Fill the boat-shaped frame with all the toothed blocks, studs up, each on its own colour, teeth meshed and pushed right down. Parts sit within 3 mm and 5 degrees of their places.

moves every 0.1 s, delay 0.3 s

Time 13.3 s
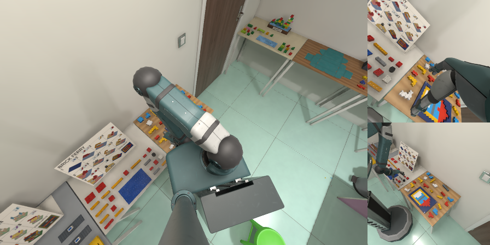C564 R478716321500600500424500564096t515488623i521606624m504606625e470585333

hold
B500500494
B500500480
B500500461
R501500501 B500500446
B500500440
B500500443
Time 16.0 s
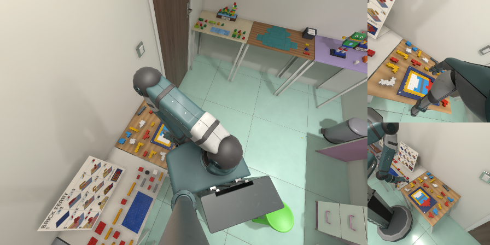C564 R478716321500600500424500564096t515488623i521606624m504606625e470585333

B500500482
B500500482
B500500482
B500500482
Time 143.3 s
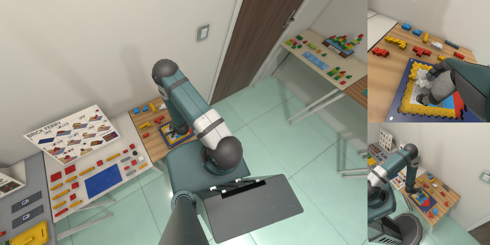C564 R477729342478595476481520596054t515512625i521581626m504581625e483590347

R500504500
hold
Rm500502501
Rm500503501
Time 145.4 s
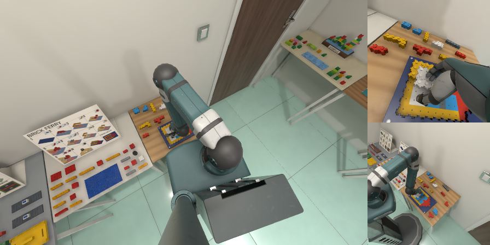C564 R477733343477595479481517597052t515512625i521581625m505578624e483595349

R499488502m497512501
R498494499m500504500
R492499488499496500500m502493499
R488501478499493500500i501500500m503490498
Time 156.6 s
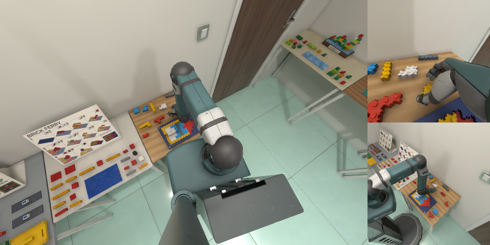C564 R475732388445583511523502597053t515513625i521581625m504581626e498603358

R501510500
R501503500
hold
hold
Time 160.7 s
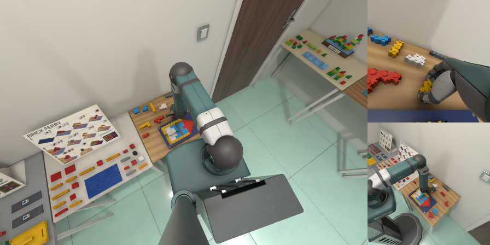C564 R475740388474596498490500600038t516518624i521572625m504571626e497602358

R494479487497478483500
R492482482495468477500
R491486478494460474500
R491488476493454473500
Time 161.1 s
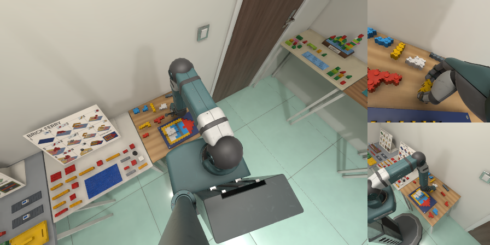C564 R475733386484598493479503598038t516518624i521572625m504572626e496591355

R491489474492451475500
R492492473491451477500
R493496473490452480500
R493499473489452483500
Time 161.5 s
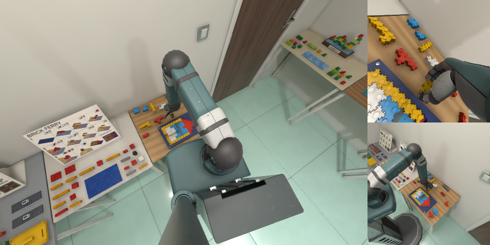C564 R474727377527596489433527569038t516518624i521572625m504572626e490582349

R494501473488451485500
R496501473487451486500
R498501474486452488500
R499501475485452490500
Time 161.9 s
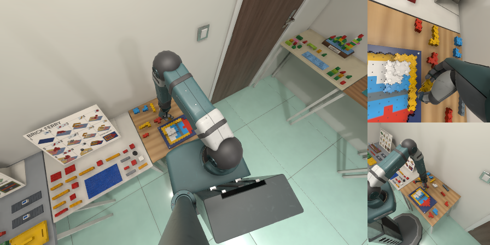C564 R472725366555583506416554506038t516518624i521572625m504572626e483581344

R500500475483452492500
R501501475480452493500
R501504475478451494500
R501506477476453496500
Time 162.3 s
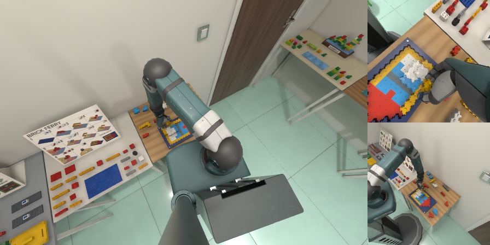C564 R471725356555578530445560442038t516518624i521572625m504572626e475584338

R501507479475456497500
R501508481473459499500
R500508481473462500500
R500506485477470500500
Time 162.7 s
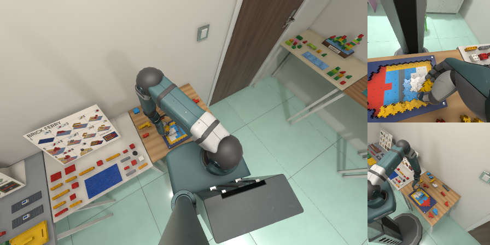C564 R471727346537586535505536407038t516518624i521572625m504572626e469591334

R499504490483480500500
R500502495491490500500
hold
R500500500
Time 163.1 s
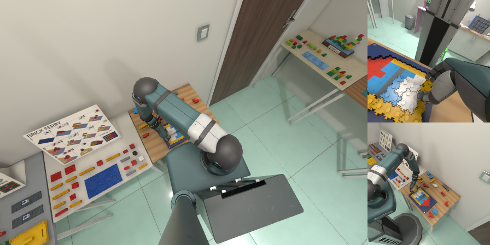C564 R470730338523596517550503414038t516518624i521572625m504572626e466598332

hold
hold
hold
hold
hold
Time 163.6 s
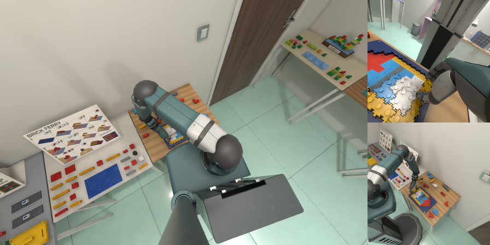C564 R470731337523596514555499416038t516518624i521572625m504572626e466599332

R500504502499499501500
R500507503
R500507502
hold
R500502500
hold
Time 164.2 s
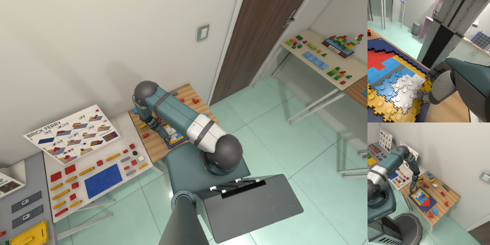C564 R470733338522597513556499417038t516518624i521572625m504572626e466601332

R500501500
R499501500
R499501499500499500500
R500501499
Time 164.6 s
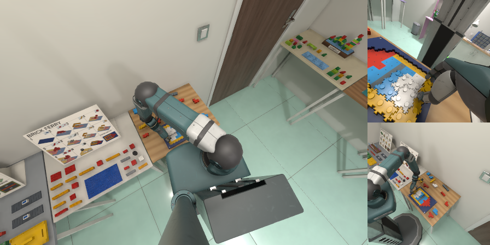C564 R470734338522597513556499417038t516518624i521572625m504572626e466602333

R501501500
R501501501500500500500
R501503501
R500504500
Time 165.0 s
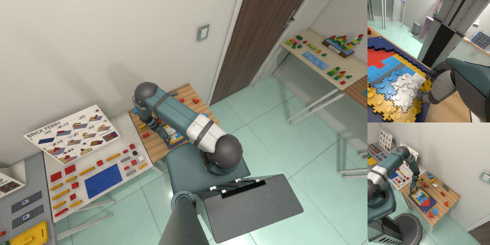C564 R470734338521597513556499417038t518519624i521573625m504572626e466602332

R500505500
R500505500
hold
Rt497501501i501499500
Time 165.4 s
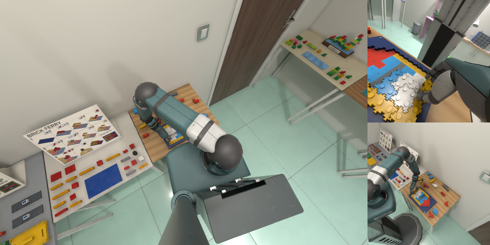C564 R469734338521597513556499417038t517519624i521573625m504572626e466603333

Rt496501502
Rt496503502i501498500
Rt495504502i500497500
Rt494504501i500496500
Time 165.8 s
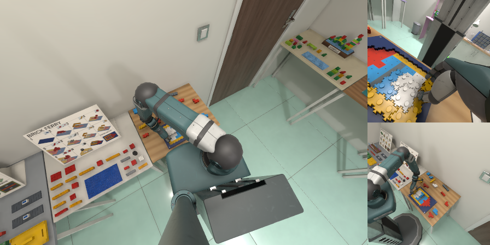C564 R470735338521597513556499417039t517519624i521573625m504572626e465603333

Rt494504499i499495500
Rt493501497i498494499
Rt496501499i499497499m500497499
Rt500500501i501500500m500499500
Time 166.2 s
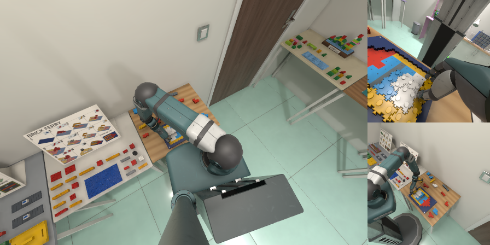C564 R470735338521597514556499417038t517520626i522574626m504572626e465603333

Rt501498501i501503500m500502500
Rt500496501i501505500m500504500
Rt498488499i500510499m500510499
Rt496489498i499510499m501510499
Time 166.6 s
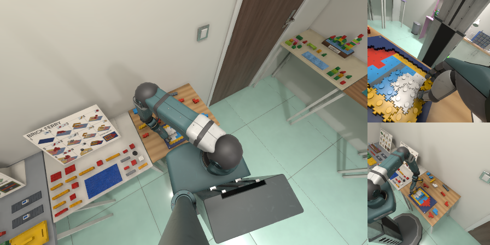C564 R470735338521597513556499417040t519519626i522575626m503574626e466603333

Rt495490498i499504500m501505499
Rt495495498i499497500m501499500
Rt495498499m500497500
R500501500t496501499
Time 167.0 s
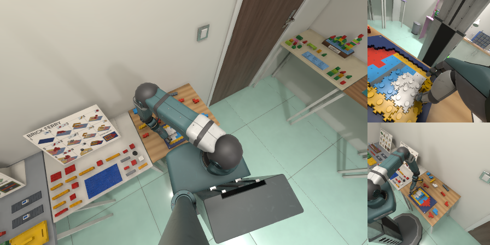C564 R470735338521597513556499417059t518510624i521585625m504583625e466603333

Rt496502500
Rt496503500
Rt496504500
R500497499500501499500t496503500i500501500m500501500
R500491498501502498500t497503500
R499485497502503497500t498503501
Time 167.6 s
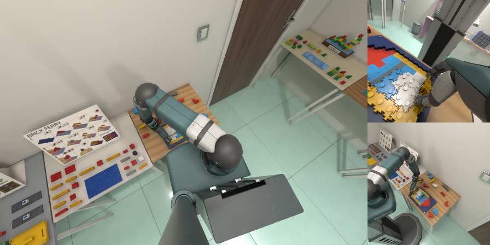C564 R469735338521597513556499417056t515509624i521580625m504581625e466603333

R499482496503503497500t502501501
R500485497502503498500t503500501
Rt503500500
hold
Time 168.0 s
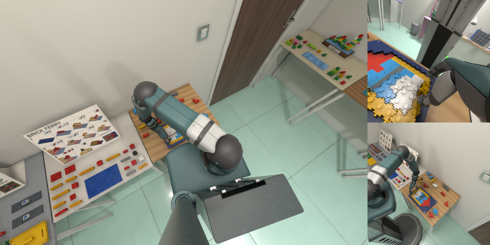C564 R469730337525596515553500415053t512513624i521581625m504581625e465599331

R500500500500500500500
hold
hold
hold
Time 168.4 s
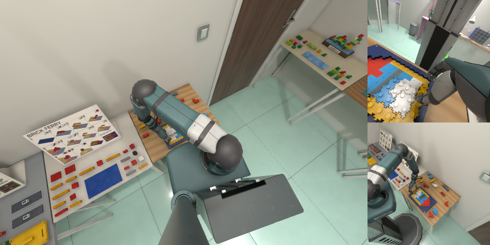C564 R470728337526595516552500414053t515513624i521581625m504581625e465597331

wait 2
R502503498505498508500
R505507497509497517500
R506511497511495520500
R506514499511495519500
R502513501507497512500
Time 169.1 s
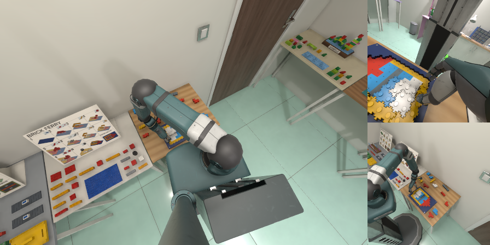C564 R470729336518596521553508415053t515513624i521581625m504581625e466592330

R500510502
R499506502
hold
hold
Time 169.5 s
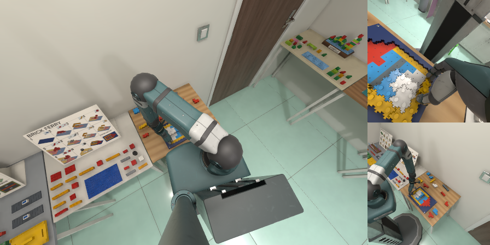C564 R470734337496594533553530420053t515513624i521581625m504581625e467590331

hold
Rt501507500i500493500m500494500
hold
Ri500493500m500494500
Ri500493500m500494500
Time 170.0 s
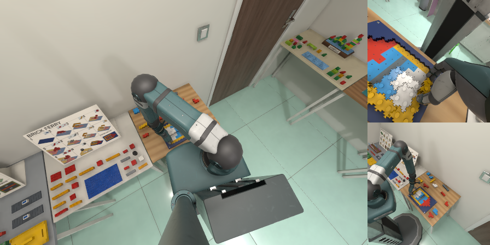C564 R470735337496594533553530420053t515513624i521581625m504581625e467591331

R500500500t500503500i500492500m500494500
Rt501505500i500492499m500494500
Rt501506499i500491498m500493499
Rt501508499i499493498m500493499
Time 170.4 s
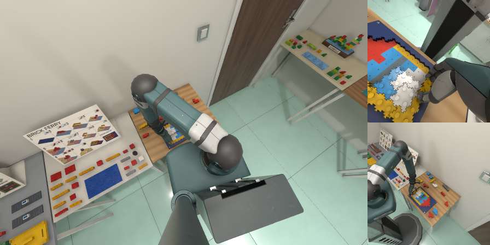C564 R470735337496594533553530420041t516518625i521575626m504574626e467591331

Rt501509499m501492499
Rt501511499m501492498
hold
hold
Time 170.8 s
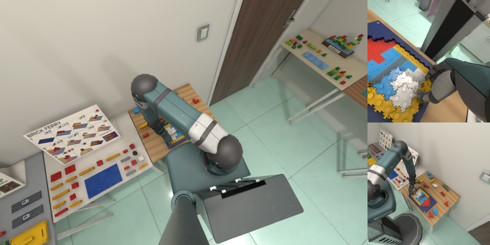C564 R470735337496595532553529420039t516518625i521572625m504571626e467591331

R499495501
R498490500500500499500
R489489495496496495500
R478491489492492490500
R466499483490488486500t498504499i500501501m500494498
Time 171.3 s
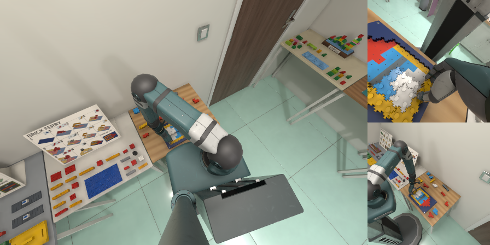C564 R470734337496595532553529420038t517518625i521572625m504571626e467589331

R461508480490486486500t498505498i500502501m500495498
R470515484493489491500t498507498i500503501m500496499
R484517491497494496500t498510498
R495514497t499512498i500500499m500496499
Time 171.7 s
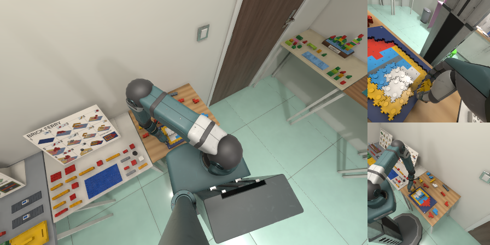C564 R460732331508597522566512426039t517517625i521572626m504570626e459598322

R499510500t499513498m500496498
hold
R500502500500500501500
hold
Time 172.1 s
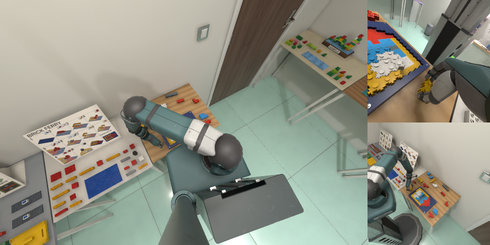C564 R453738327512598518572504431039t515519624i521575626m504572627e456606318

hold
Rt498499501i500497500m500495499
Rt499500500i500499500m500498500
Rt500499500i500501500m500501500
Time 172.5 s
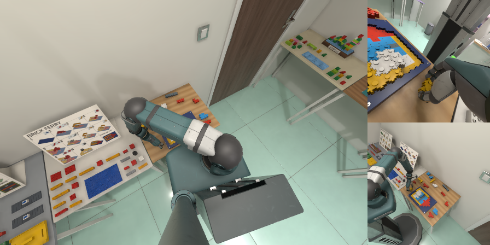C564 R453739327511598519573505431039t515521624i521575625m503574626e456607318

Rt501499499i500505500m500504500
Rt501497500i500506500m500506500
Rm500504500
Ri500501500m500504500
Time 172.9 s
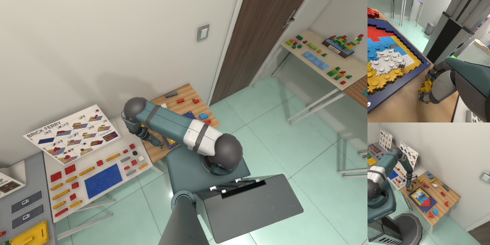C564 R453739327511598519573505431041t515518624i521575625m503574626e457607318

Rm501502499
Rt500499500m501501499
hold
Rm500499500
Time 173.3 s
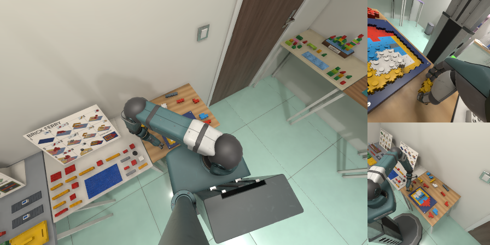C564 R453739327511598519573505431049t515515624i521580625m504580626e457607318

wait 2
Rt500502500i500499500
Rt500504500i500497500m500499500
Rt500502500i500499500
Rt500504500i500497500m500498500
Rt500501500i500499500m500499500
Rt500503500i500497500m500499500
R500500500501502497500t500499500i500499500m500498500
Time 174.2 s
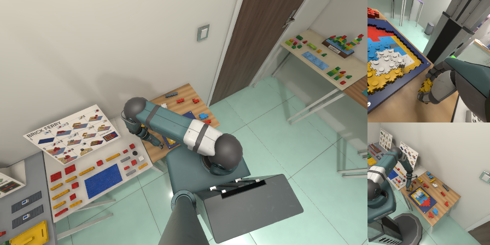C564 R453739327511598519573505431045t515518624i521578625m504578625e457607318

R498502498502506492500
R497503498503506492500
R499502499502504495500
R500500500
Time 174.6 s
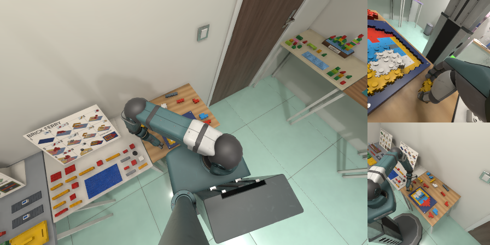C564 R453739327517597519570502429043t515518624i521576625m504576625e456609318

R501500500500500500500
hold
hold
Rt500498500i500502500m500503500
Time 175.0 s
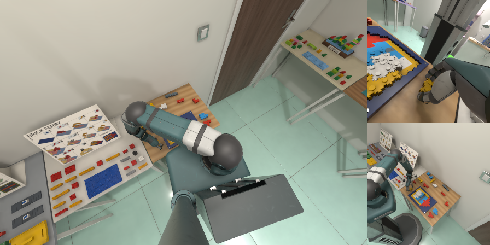C564 R453740327522595520568500426043t515518624i521576625m504576625e456612317

hold
Rt500498500m500502500
hold
hold
